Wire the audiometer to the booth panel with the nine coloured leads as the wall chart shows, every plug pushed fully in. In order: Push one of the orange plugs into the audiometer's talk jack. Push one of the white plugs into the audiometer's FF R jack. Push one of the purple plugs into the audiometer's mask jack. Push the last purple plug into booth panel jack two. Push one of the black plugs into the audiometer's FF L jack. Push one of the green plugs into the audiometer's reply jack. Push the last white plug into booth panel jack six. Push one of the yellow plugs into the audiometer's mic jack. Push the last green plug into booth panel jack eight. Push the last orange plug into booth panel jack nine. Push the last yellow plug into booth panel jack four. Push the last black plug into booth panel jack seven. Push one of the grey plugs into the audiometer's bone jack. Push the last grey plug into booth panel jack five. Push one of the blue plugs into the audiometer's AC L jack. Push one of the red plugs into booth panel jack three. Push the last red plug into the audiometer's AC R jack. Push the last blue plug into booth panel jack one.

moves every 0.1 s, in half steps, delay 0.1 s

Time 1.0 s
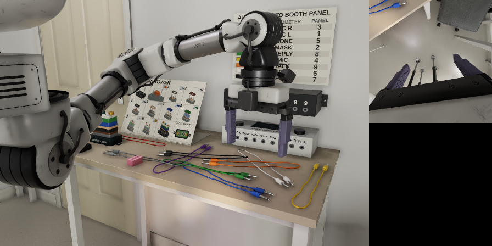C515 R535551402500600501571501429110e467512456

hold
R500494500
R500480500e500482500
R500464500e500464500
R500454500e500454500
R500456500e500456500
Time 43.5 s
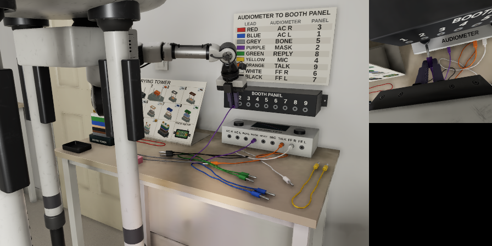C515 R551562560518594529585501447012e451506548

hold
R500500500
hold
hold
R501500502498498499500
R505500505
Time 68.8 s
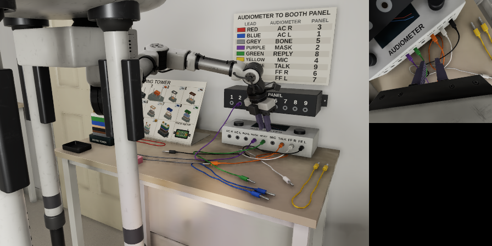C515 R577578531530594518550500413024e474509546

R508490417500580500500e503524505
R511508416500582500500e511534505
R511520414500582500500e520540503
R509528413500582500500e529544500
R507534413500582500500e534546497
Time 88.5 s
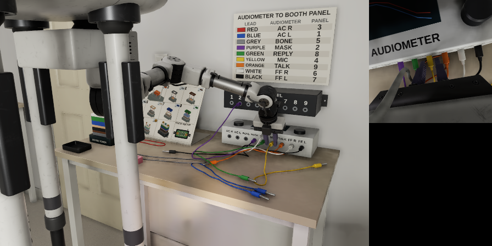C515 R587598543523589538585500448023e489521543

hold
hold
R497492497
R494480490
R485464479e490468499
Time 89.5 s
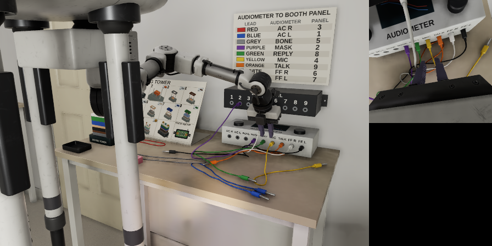C515 R577583529526590536581500442023e482511543

R451452416499564504500e437472512
R451468414497576503500e434486513
R451494414496580505500
R450516418498580508500
R450536420498580508500e467534516
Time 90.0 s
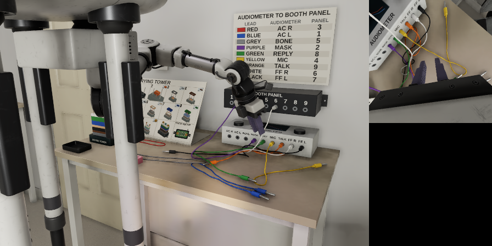C515 R564575507539591513531501405023e467505546

R450546424498580508500e475536514
R453550429500580506500e487538511
R457550436502578507500e497540510
R462550448502572507500e504538507
R470544459503562505500e512530503
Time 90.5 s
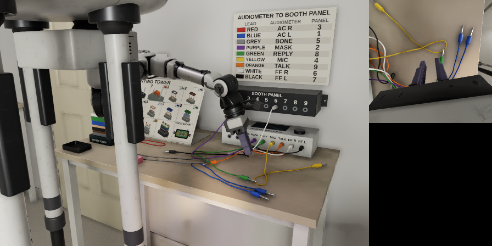C515 R552587488532594487460501408023e462515549

R481532472501542502500
R490520485499522502500
R495510495499510502500
hold
hold
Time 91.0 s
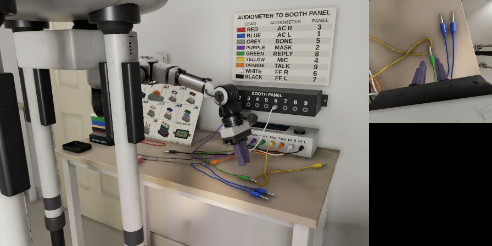C515 R548593483526594479436500423023e463520550

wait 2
R500510500
R501522498
R499534498
R498544499502502501500
R498544499e508518502
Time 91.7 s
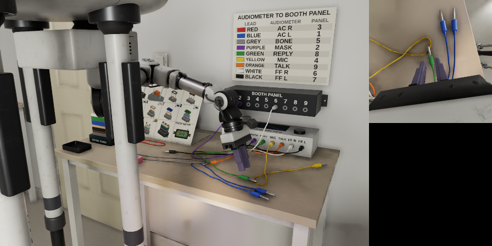C515 R548600482525595479436500423023e465524550

R501536498e508516500
R500524500e501510502
R500516500e504508499
R500508500e499500502
hold
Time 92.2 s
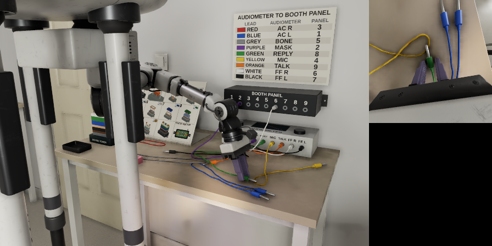C515 R548606482525595479436500423023e466527550

hold
R500502500500500500477
hold
hold
hold
hold
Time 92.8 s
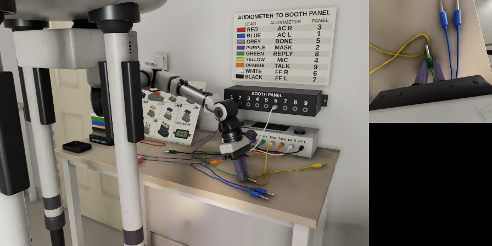C515 R547606482525595479436500423013e466527550

hold
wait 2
R502490501
R502474501500498500500
R507452504500490500500
R514434510500478500500
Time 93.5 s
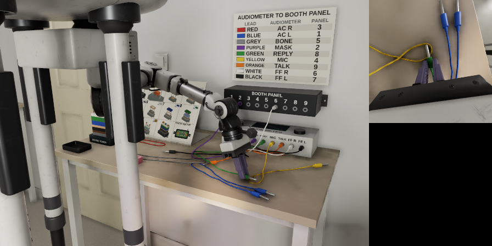C515 R548604482525595479436500423013e466526550

R528422518498458499500e500452494
R544420529498442499500e511444489
R561422544500432500500e523446486
R571426557500426500500e532450482
R579432565501424498500e539450478
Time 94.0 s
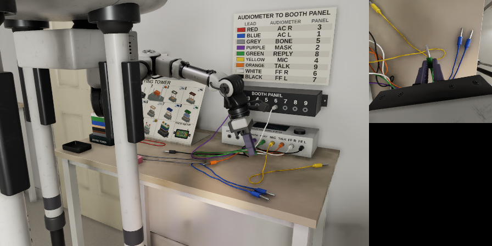C515 R557584489532594491473500404013e468514548

R582436570501424498500e549454474
R586438573501424498500e555470474
R585442575501424498500e563496476
R583448577500424500500
R583454577500426500500
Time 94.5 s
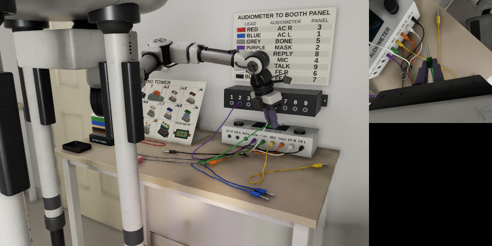C515 R578567508530594514542500409013e481505542

R577462573501432498500
R568476569502444499500e565494460
R552498560502462499500e550502470
R537516547502480499500e534512482
R522520533
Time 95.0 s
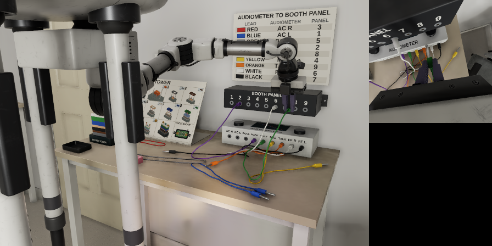C515 R597559527519594528583500445013e499504532

R513512520
R506506508500500500500
hold
hold
hold
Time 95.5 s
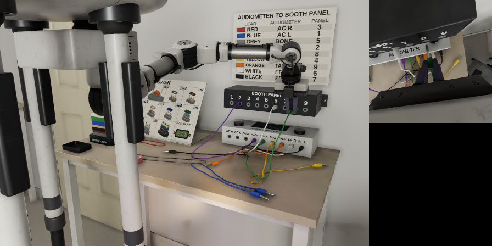C515 R600562532518594529585500447013e501507531

hold
R501500502
R505500505
R507502506
R506502508
R506500508
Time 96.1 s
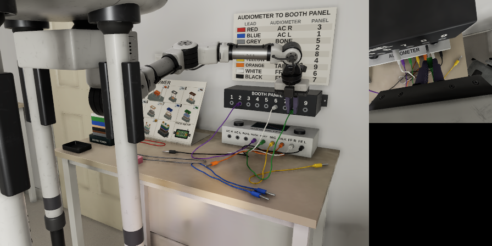C515 R601563533518594529585500447013e502507531

R506498510
R506500510
R506500510
R506502510
R506502510
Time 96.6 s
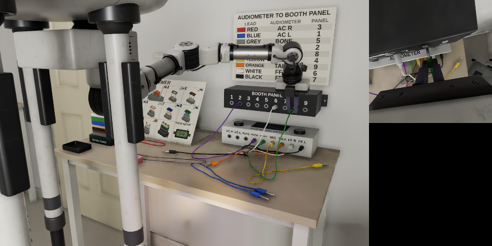C515 R603562535518594529585500447013e503508531

R506502510
R508502510
R509502513
R509502513
R507502512
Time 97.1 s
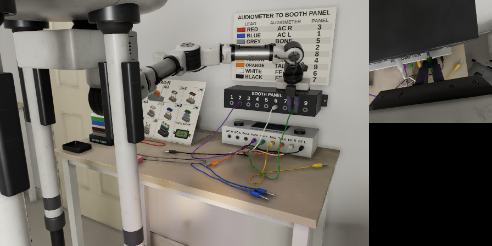C515 R604562537517594529585500447013e504509530

R508502515
R512502518
R513502520
R511502520
R512502518
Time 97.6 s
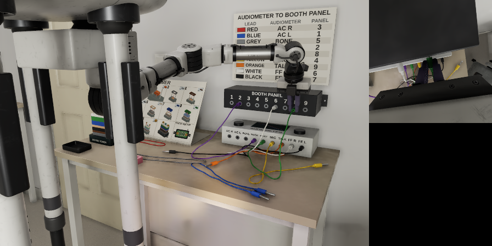C515 R605562539517595528585500448013e506510529

R510502517
hold
hold
R503502505503500497510e495494503
R499502502e495488503
R500502500
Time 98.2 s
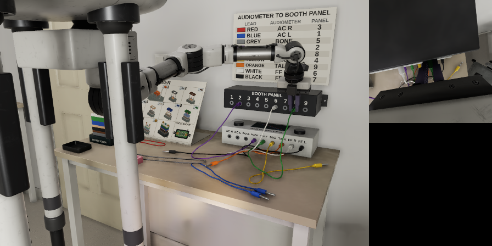C515 R606562540517594528585500447013e506510529

hold
hold
R500500500
hold
hold
R497490497
